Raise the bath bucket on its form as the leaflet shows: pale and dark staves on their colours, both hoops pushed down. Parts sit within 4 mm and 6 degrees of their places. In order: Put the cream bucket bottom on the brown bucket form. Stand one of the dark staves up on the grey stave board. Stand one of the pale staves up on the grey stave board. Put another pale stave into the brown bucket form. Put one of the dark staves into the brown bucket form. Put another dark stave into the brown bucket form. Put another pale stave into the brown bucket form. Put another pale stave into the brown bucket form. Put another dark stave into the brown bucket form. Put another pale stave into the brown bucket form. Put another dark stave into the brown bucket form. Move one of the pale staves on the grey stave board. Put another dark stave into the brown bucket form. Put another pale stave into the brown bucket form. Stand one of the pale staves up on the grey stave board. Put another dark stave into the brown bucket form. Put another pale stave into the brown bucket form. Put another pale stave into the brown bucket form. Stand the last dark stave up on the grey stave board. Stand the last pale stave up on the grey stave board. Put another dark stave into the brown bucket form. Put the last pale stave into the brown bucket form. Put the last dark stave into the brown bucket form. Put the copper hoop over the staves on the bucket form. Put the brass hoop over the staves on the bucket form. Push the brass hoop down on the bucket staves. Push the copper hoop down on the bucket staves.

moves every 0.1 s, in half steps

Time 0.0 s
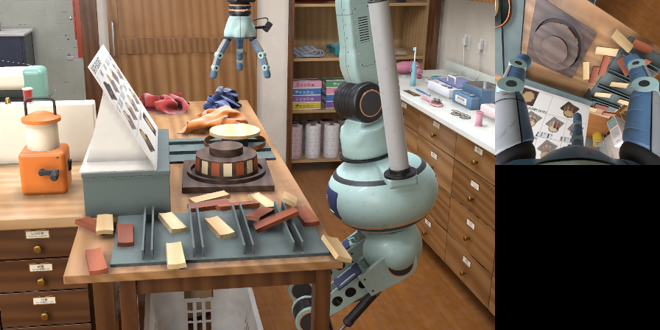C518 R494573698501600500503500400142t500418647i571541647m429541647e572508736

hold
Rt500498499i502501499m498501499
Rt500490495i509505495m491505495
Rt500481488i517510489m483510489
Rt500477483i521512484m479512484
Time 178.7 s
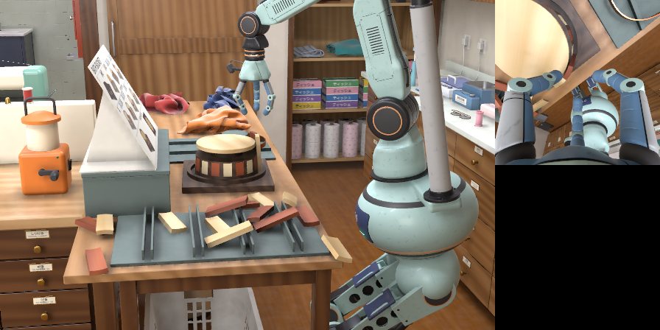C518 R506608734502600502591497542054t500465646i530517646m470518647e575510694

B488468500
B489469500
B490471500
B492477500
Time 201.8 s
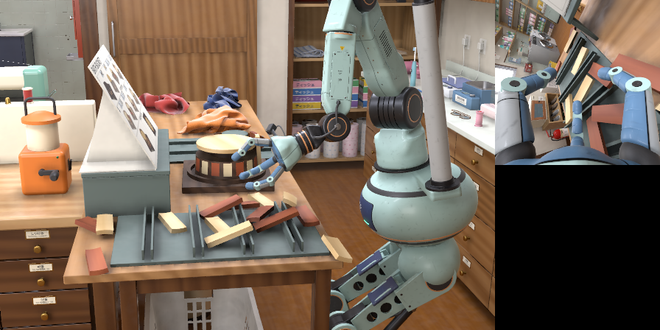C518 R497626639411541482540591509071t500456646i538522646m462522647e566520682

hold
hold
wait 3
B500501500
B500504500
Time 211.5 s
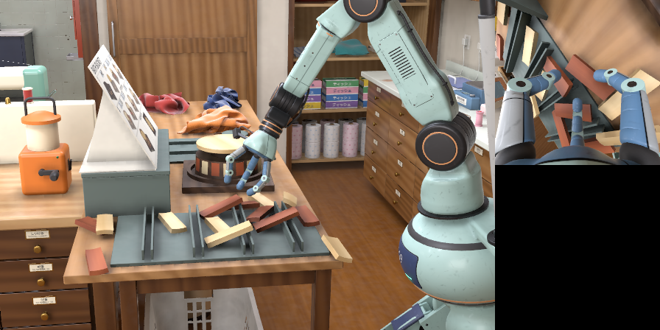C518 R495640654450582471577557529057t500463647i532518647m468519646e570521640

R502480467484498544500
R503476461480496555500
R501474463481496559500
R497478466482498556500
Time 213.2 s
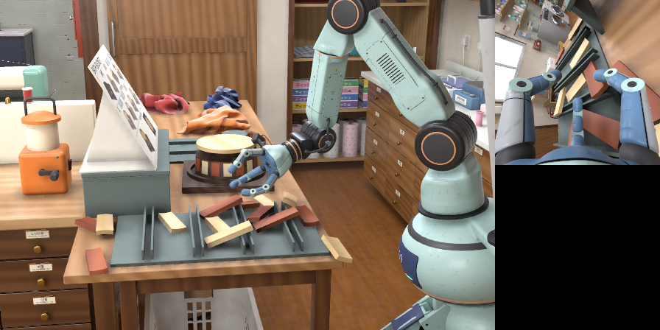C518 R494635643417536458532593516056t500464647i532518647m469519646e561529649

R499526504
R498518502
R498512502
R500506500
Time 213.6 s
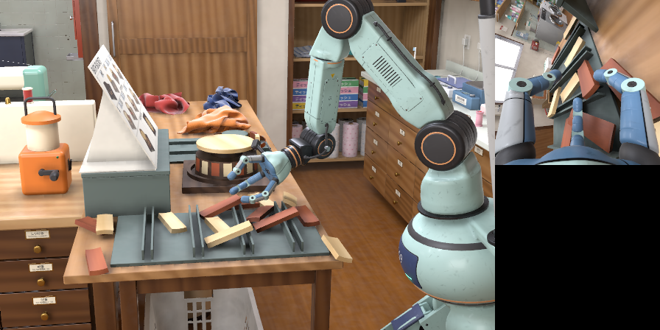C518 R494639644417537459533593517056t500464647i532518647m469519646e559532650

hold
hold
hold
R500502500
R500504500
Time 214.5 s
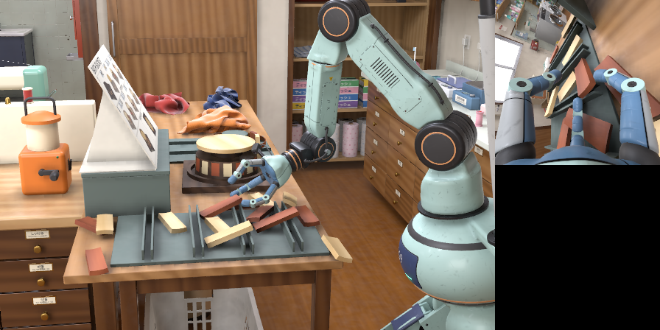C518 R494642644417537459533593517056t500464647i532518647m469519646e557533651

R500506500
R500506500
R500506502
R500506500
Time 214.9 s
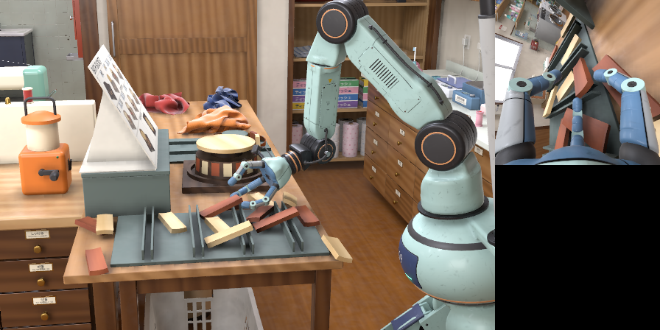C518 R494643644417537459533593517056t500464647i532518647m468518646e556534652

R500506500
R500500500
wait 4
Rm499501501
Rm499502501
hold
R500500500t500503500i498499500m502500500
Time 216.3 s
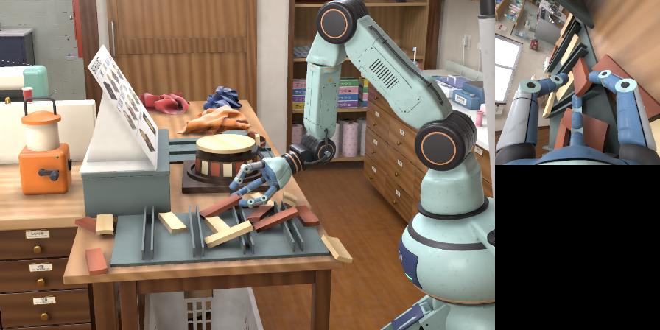C518 R494643644417537459533593517038t500476647i525513647m476513648e556534652

Rt500503498i494498497m507498497
Rt500507497i490496495m511495495
Rt500508497i487494495m514494494
hold
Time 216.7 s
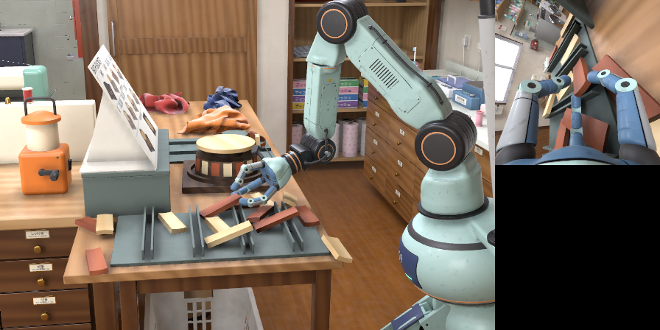C518 R494643644417537459533593517031t500481644i525511646m476510646e556534652

hold
hold
hold
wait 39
R500502500
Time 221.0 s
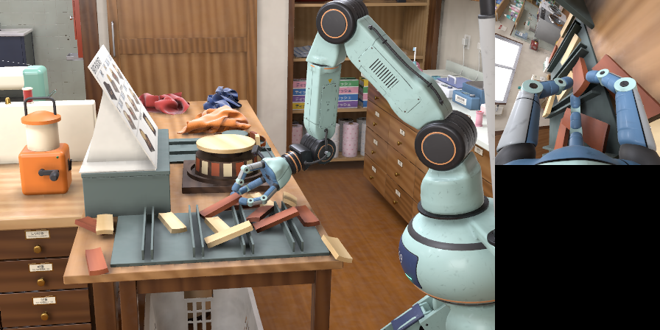C518 R494643644417537459533593517029t500484643i525509646m477509646e556534652

R500504500
R500504500
hold
hold
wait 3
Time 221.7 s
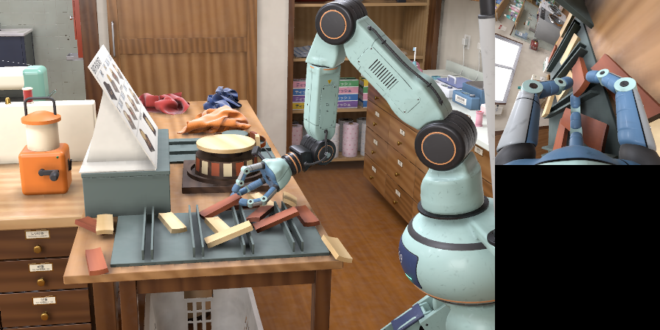C518 R494643644417537459533593517029t500484643i525509646m477509646e556535652

R493488497506500489500
R489474494511500475500
R483462487516498466500
R477458486521500459500m512498496
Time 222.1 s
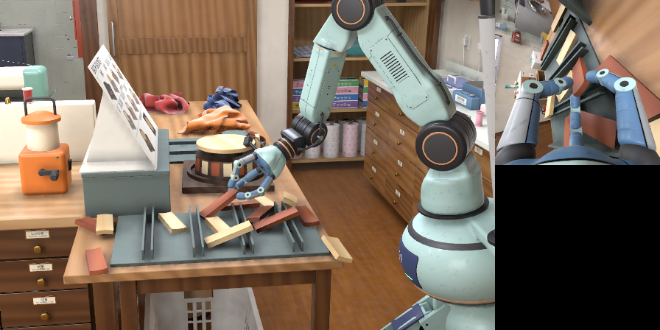C518 R491638642426556462550583525029t500484643i525509646m477509646e564526644

R475458487524500455500
R473460485524500455500
R469466486523500459500
R469472488521502461500
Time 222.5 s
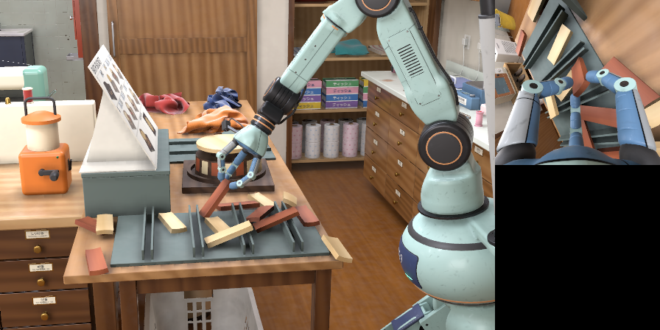C518 R486631639448581473572558537029t500484643i525509646m477509646e574518632

R473478489518502466500
R480482492513502473500
R489492496509502482500
R496498499
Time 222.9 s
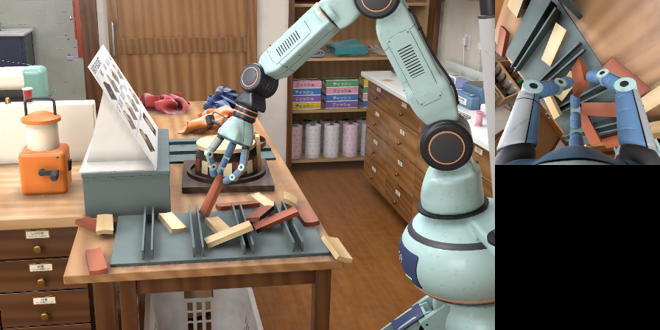C518 R482628638462591482581542540029t500484643i525509646m477509646e572518629

hold
hold
hold
hold
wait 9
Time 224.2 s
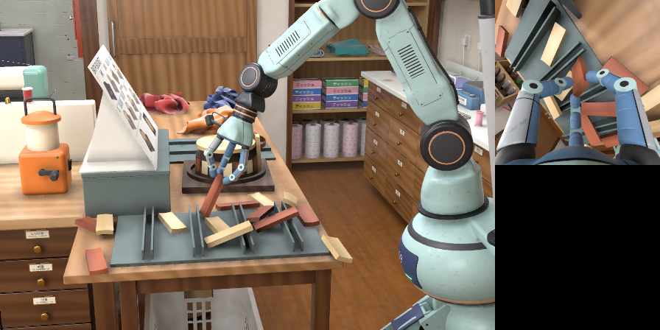C518 R482628638463591482581542540029t500484643i525509646m477509646e572518629

R500488500
R503474504
R507466515502504498500
R510464531503510495500
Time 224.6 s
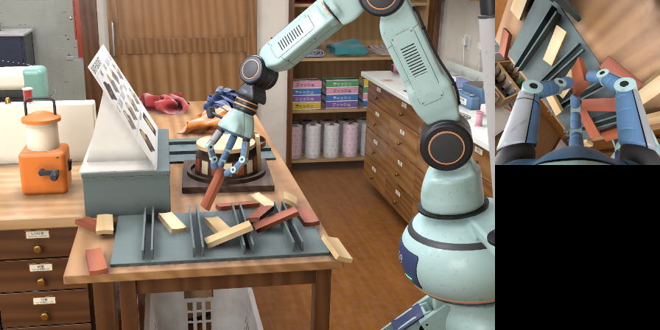C518 R483623640463591483583541539029t500484643i525509646m477509646e575517629

R521474557506518489500
R530488582507524484500
R535494595507528482500
R536496601506532480500
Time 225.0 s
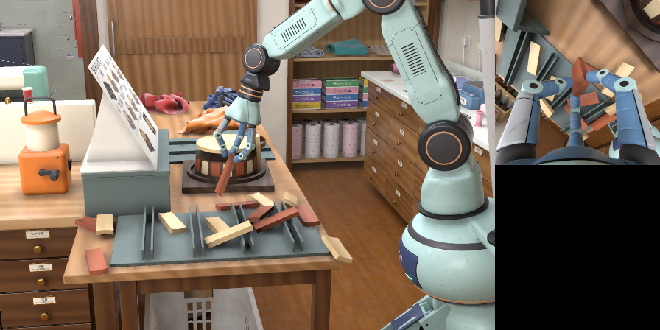C518 R490620658471596493592530524029t500484643i525509646m477509646e577516631

R536496601506532480500
R536496601506532478500
R538496601504530479500
R538496603504530479500
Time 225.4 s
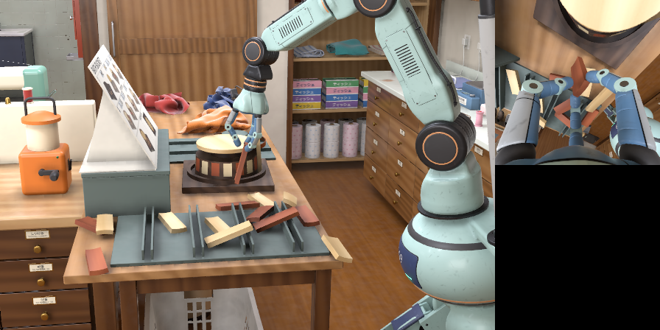C518 R499619680485599500599515503029t500484643i525509646m477509646e574518636

R536498603502532479500
R536498599500530480500
R535498597500530480500
R532498590500528480500
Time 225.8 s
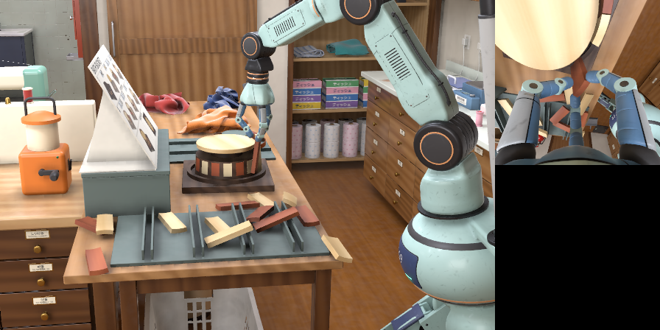C518 R507618701500600502598500480029t500484643i525509646m477509646e569523646

R521502567499520486500
R509506537498510492500
R503508514
R498506502
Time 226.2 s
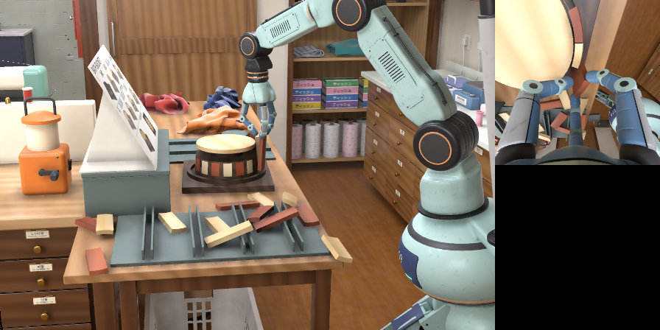C518 R509620708506600500596494473029t500484643i525509646m477509646e566527652

R498502500
hold
hold
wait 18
R498502500
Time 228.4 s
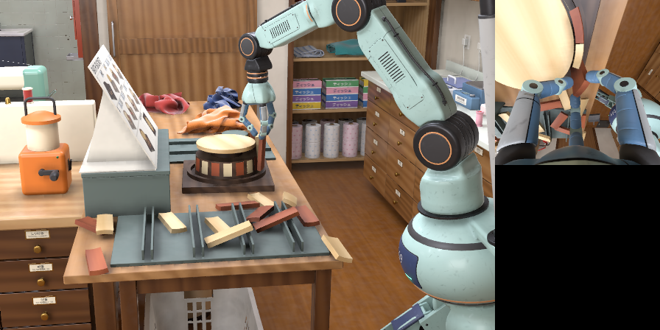C518 R509620708506600500596494473029t500484643i525509646m477509646e566527652

R494502501
R493504503
R493504503500500498500
R493504503
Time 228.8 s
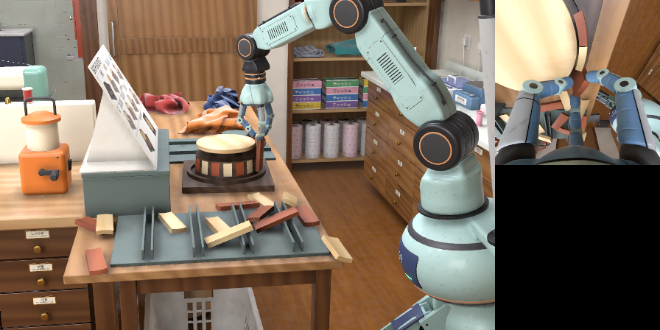C518 R507621709507600500596493473029t500484643i525509646m477509646e564529654

R493504503
R494506501500500502500
R496508501
R498508500
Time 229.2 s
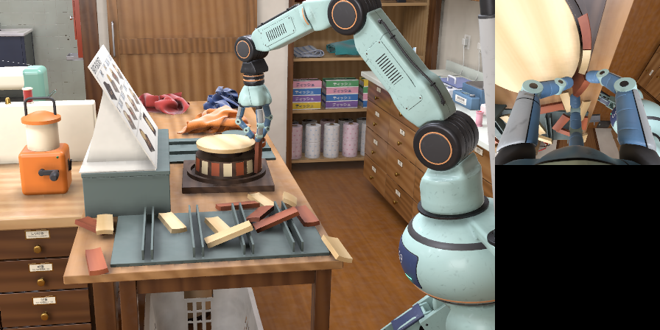C518 R506622709506600500596494473029t500484643i525509646m477509646e563529654

R500508500
R502508500
R500508500
R500508500
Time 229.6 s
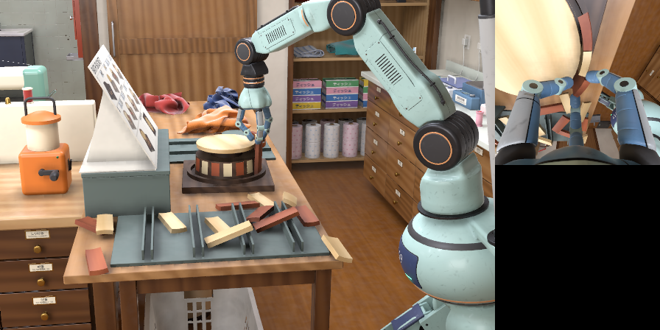C518 R507624709506600500596494473029t500484643i525509646m477509646e563530654

R500508500
R500506500
R500506500500500498500
R500506500
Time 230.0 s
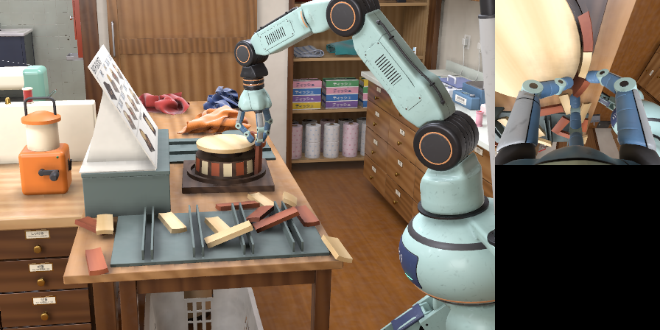C518 R507625709507600500596493473029t500484643i524509645m477508645e563530655

R500500500500500500500
R500498500
hold
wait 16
R496500501
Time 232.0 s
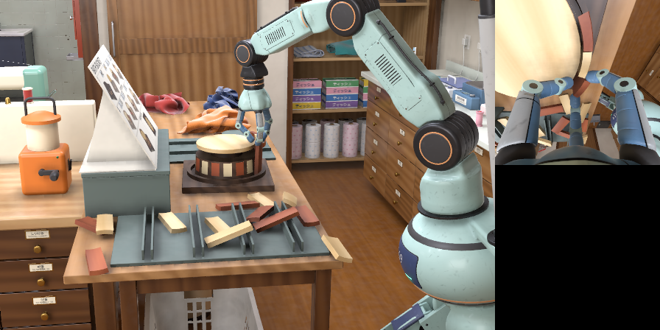C518 R507625709507600500596494473029t500484643i525509646m477508645e563530655

R494500501i489497496m512497496
R493500503t500495501i493500498m507500498
R494500503t500487503i500504500m499504500
R496500501t500483503i505507501m493508501
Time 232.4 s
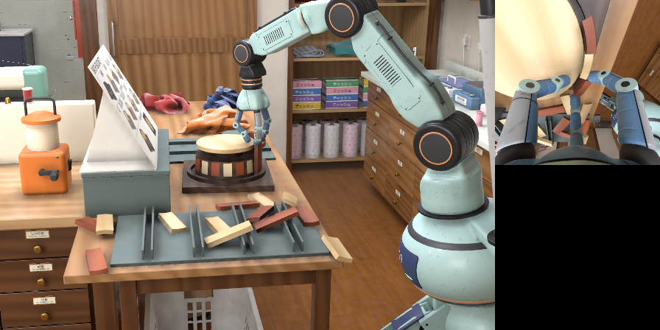C518 R505625710507600500596494473037t500476645i526512646m475510646e562531655

Rt500486502i506507501m493508501
R498500500i505506501m494507501
Ri502503500m498503500
R500496500i501500500
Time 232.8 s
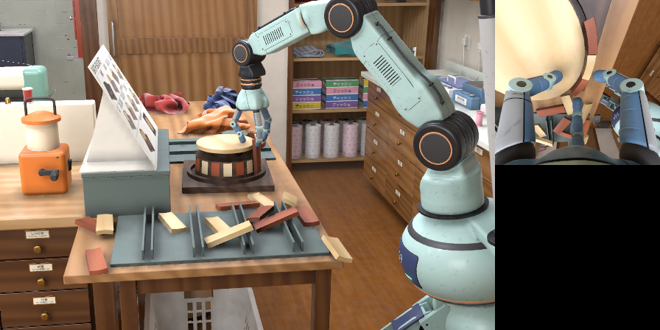C518 R505624710507600500596494473054t500465646i530518647m469518647e562531655

R500490500
R502478500
R502466500
R502456500
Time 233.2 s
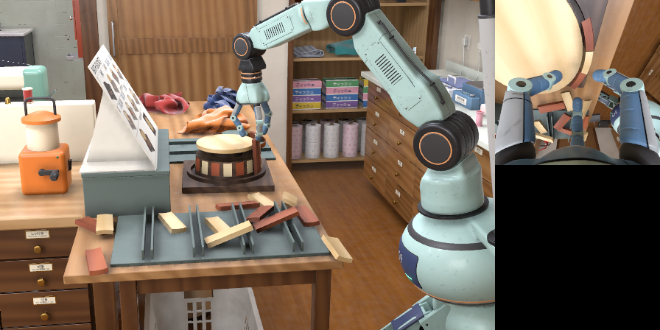C518 R505619710506600500596494473054t500465646i531517647m470517646e563530654

R502450500
R500450500
R500456500
R500474500
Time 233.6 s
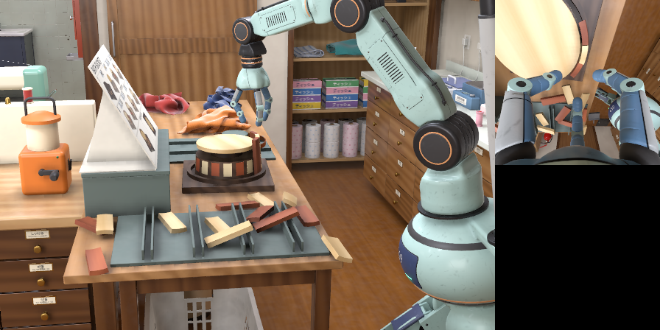C518 R505609710506600500596494473054t500465646i531517647m470517646e565528653

hold
R500500500
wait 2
B500498500
B501493500
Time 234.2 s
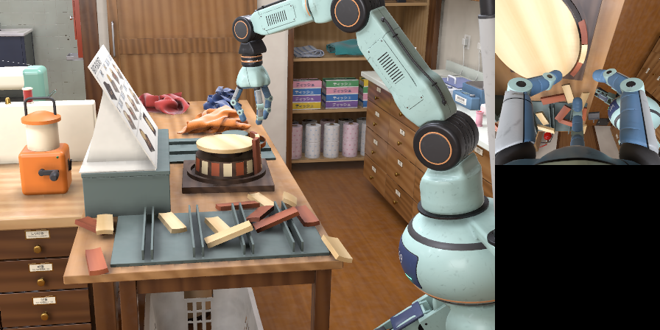C518 R505608710507600500596494473054t500465646i531517647m470517646e565528653

B501488500
B501484500
B502480500
B502476500
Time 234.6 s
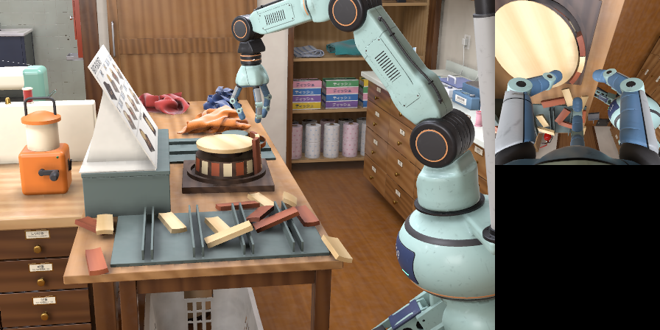C518 R505608716506600500596494473054t500465646i531517647m470517646e564528660

B502472500
B503469500
B503467500
B503464499
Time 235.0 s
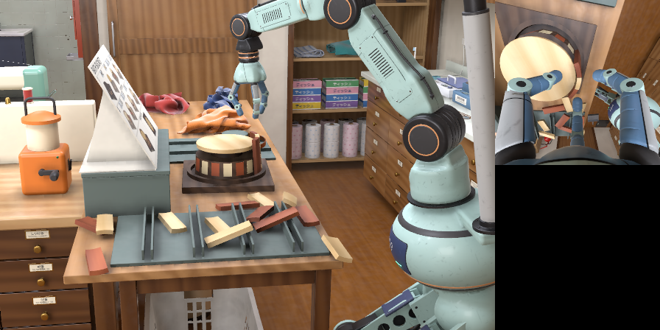C518 R503609729506600500596494473054t500465646i531517647m470517646e563528673

B503463499
B503463500
B503462500
B503463500
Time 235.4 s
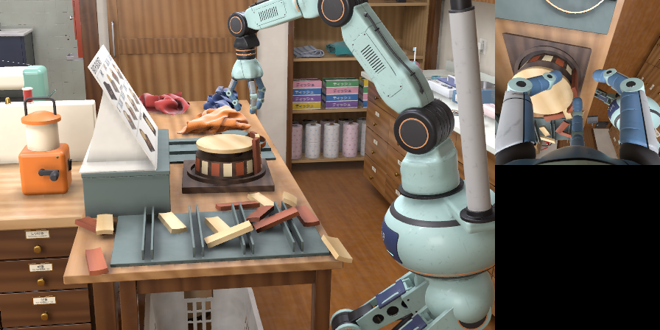C518 R501609746506600500596494473054t500465646i531517647m470517646e561528689

B503464500
B503466500
B503468500
B503470500
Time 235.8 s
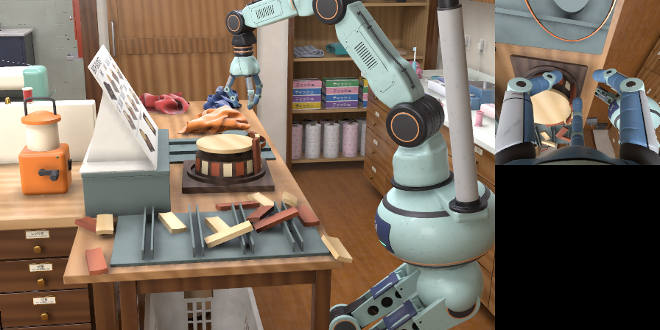C518 R499609761506600500596494473054t500465646i531517647m470517646e559528704

B502474500
B502477500
B502482500
B501486499
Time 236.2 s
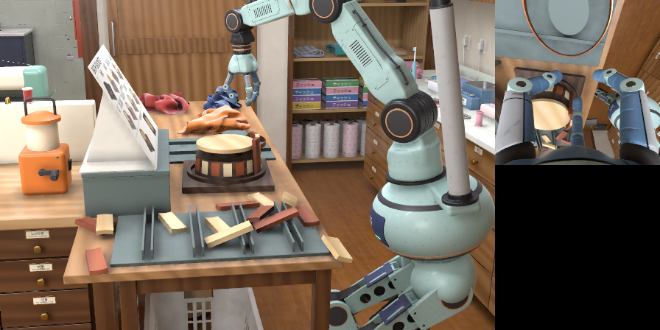C518 R498609771506600500596494473054t500465646i531517647m470517646e557528714

B501491499
B500495500
hold
hold
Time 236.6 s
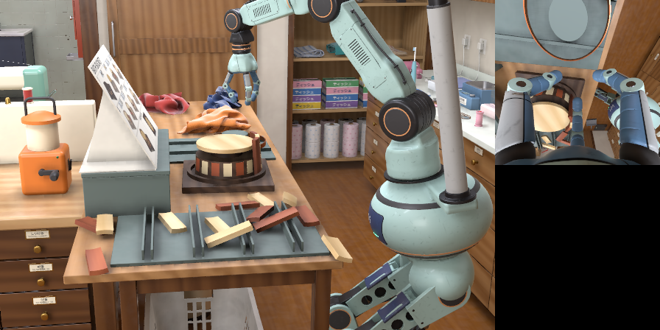C518 R498609774507600500596494473054t500465646i531517647m470517646e557528717

hold
hold
R500496500t500499500i501501500m499501500
R500474500
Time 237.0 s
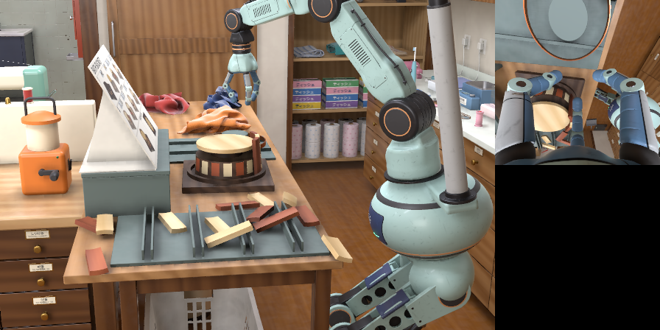C518 R498608773507600500596494473055t500465646i531517647m470518646e557528717

R500454498500496498500
R500458488500482492500
R497478476503464485500
R495506464506446478500
